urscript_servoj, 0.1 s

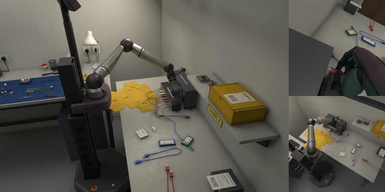R joints -33 60 -44 77 -3 48 109, 663 -46 954, 25 -2 -97, -6 -100 1, 0, tips 16 36 105, 19 55 107, 6 45 63, -10 43 56, -22 42 51. Torso joints 726. Base. Camera 201 -1341 1819, 13 84 -53, 98 -17 -4
servoj([-0.5804, 1.0397, -0.7757, 1.3393, -0.0534, 0.8337, 1.9027])
rq_move(255)
set_thumb([0.016, 0.036, 0.105])
set_index([0.019, 0.055, 0.107])
set_middle([0.006, 0.045, 0.063])
set_ring([-0.010, 0.043, 0.056])
set_little([-0.022, 0.042, 0.051])
set_torso([0.726])
set_base([0.000, 0.000, 0.0000])

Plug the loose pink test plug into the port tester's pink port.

servoj([-0.5794, 1.0412, -0.7740, 1.3279, -0.0528, 0.8373, 1.9013])
set_thumb([0.020, 0.048, 0.100])
set_index([0.022, 0.041, 0.097])
